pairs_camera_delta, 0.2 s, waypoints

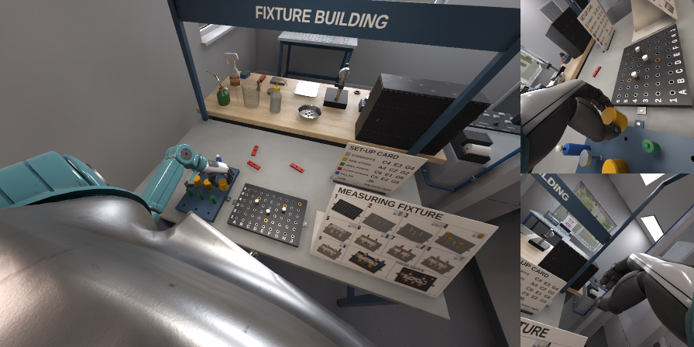R 499 36 321, 32 14 94, 46 -89 -2, 26, tips 15 26 125, 24 67 125, 6 67 126. L -158 39 743, 0 61 79, -91 32 -25, 32, tips 15 -24 124, 23 -70 125, 7 -70 125. Base. Head 34 52. Camera 724, 0 -62 -79

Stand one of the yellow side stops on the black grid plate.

R: position x=+0 y=+0 z=+0 rotation rx=-0.1 ry=+0.1 rz=+0.0 thumb thumb_x=+0 thumb_y=+0 thumb_z=+0 index index_x=+0 index_y=+0 index_z=+0 middle middle_x=+0 middle_y=+0 middle_z=+0 | L: position x=+44 y=+21 z=-17 rotation rx=-0.5 ry=+1.9 rz=+1.7 grip=-15 thumb thumb_x=+0 thumb_y=-8 thumb_z=-2 index index_x=-1 index_y=+4 index_z=-1 middle middle_x=+0 middle_y=+5 middle_z=-2 | base forward=+0 left=+0 turn_left=+0.0
